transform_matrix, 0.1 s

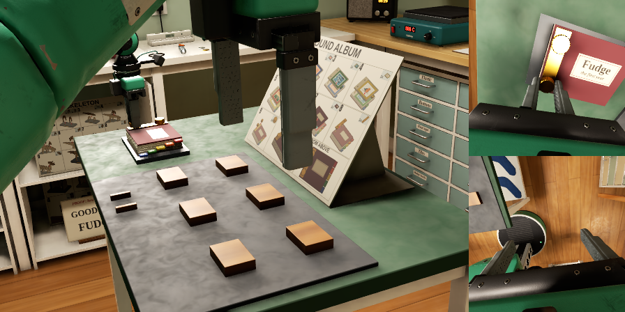R 411 -372 334, 0 0 -100, 0 -100 0, 110. L 509 596 60, 0 0 -100, 7 -100 0, 24. Camera 234 -752 474, 35 86 -36, 92 -40 -6
right matrix: 1.000 0.000 0.004 0.411 0.000 -1.000 -0.002 -0.372 0.004 0.002 -1.000 0.334; gripper: 0.110
left matrix: 0.997 0.072 0.004 0.509 0.072 -0.997 0.002 0.596 0.005 -0.002 -1.000 0.060; gripper: 0.024

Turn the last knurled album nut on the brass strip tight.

right matrix: 1.000 0.000 0.005 0.411 0.000 -1.000 -0.001 -0.372 0.005 0.001 -1.000 0.334
left matrix: 0.997 0.072 0.003 0.509 0.072 -0.997 0.001 0.596 0.003 -0.001 -1.000 0.060; gripper: 0.000
